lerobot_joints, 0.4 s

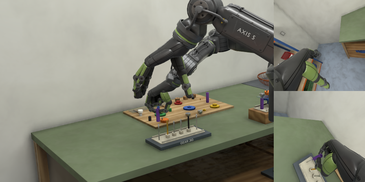R joints 91 31 -99 109 48 -81 93, 515 -82 975, 5 0 -100, 99 -14 5, 2, tips 18 34 106, 19 57 108, 6 44 64, -10 42 58, -22 41 53. L joints 60 112 -28 110 109 -81 9, 313 476 1224, 0 0 -100, -100 0 0, 96, tips 15 12 123, 21 -106 124, 4 -106 125, -13 -107 122, -28 -104 102. Torso joints 449. Base. Camera 6 1472 1517, 34 -90 -26, -94 -34 -6
{"right_j1.pos": 91.0, "right_j2.pos": 30.7, "right_j3.pos": -99.3, "right_j4.pos": 109.4, "right_j5.pos": 47.6, "right_j6.pos": -81.0, "right_j7.pos": 93.4, "right_grip.pos": 2, "right_thumb_x.pos": 17.7, "right_thumb_y.pos": 33.7, "right_thumb_z.pos": 106.2, "right_index_x.pos": 18.8, "right_index_y.pos": 57.4, "right_index_z.pos": 107.8, "right_middle_x.pos": 6.3, "right_middle_y.pos": 44.4, "right_middle_z.pos": 64.3, "right_ring_x.pos": -9.7, "right_ring_y.pos": 41.6, "right_ring_z.pos": 58.0, "right_little_x.pos": -21.6, "right_little_y.pos": 40.9, "right_little_z.pos": 52.6, "left_j1.pos": 60.3, "left_j2.pos": 112.5, "left_j3.pos": -27.5, "left_j4.pos": 110.4, "left_j5.pos": 108.6, "left_j6.pos": -80.7, "left_j7.pos": 9.2, "left_grip.pos": 100, "left_thumb_x.pos": 15.0, "left_thumb_y.pos": 12.0, "left_thumb_z.pos": 123.1, "left_index_x.pos": 21.1, "left_index_y.pos": -105.6, "left_index_z.pos": 124.2, "left_middle_x.pos": 4.0, "left_middle_y.pos": -106.2, "left_middle_z.pos": 125.3, "left_ring_x.pos": -12.6, "left_ring_y.pos": -106.9, "left_ring_z.pos": 121.5, "left_little_x.pos": -28.2, "left_little_y.pos": -104.4, "left_little_z.pos": 102.2, "t1.pos": 449.1, "forward.pos": 0.0, "left.pos": 0.0, "turn_left.pos": 0.0}

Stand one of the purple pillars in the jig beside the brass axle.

{"right_j1.pos": 89.2, "right_j2.pos": 30.5, "right_j3.pos": -100.1, "right_j4.pos": 109.0, "right_j5.pos": 45.4, "right_j6.pos": -80.2, "right_j7.pos": 94.2, "right_grip.pos": 0, "right_thumb_x.pos": 17.8, "right_thumb_y.pos": 36.1, "right_thumb_z.pos": 105.1, "right_index_x.pos": 19.5, "right_index_y.pos": 53.0, "right_index_z.pos": 105.7, "right_middle_x.pos": 6.3, "right_middle_y.pos": 44.5, "right_middle_z.pos": 64.3, "right_ring_x.pos": -9.8, "right_ring_y.pos": 41.7, "right_ring_z.pos": 57.8, "right_little_x.pos": -21.3, "right_little_y.pos": 40.9, "right_little_z.pos": 52.6, "left_j1.pos": 60.3, "left_j2.pos": 112.5, "left_j3.pos": -27.5, "left_j4.pos": 110.4, "left_j5.pos": 108.6, "left_j6.pos": -80.7, "left_j7.pos": 9.2, "left_grip.pos": 100, "left_thumb_x.pos": 15.0, "left_thumb_y.pos": 12.0, "left_thumb_z.pos": 123.1, "left_index_x.pos": 21.1, "left_index_y.pos": -105.6, "left_index_z.pos": 124.2, "left_middle_x.pos": 4.0, "left_middle_y.pos": -106.2, "left_middle_z.pos": 125.3, "left_ring_x.pos": -12.6, "left_ring_y.pos": -106.9, "left_ring_z.pos": 121.5, "left_little_x.pos": -28.2, "left_little_y.pos": -104.3, "left_little_z.pos": 102.2, "t1.pos": 449.1, "forward.pos": 0.0, "left.pos": -0.1, "turn_left.pos": 0.0}
